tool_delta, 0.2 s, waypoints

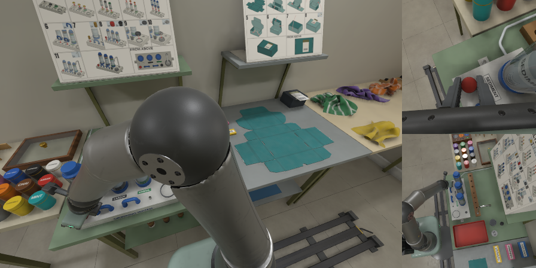R -401 545 185, -55 84 3, 6 0 100, 27. Base. Camera 603, 0 69 73, 100 0 0

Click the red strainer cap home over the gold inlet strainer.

R500500500500500500514 B500500500
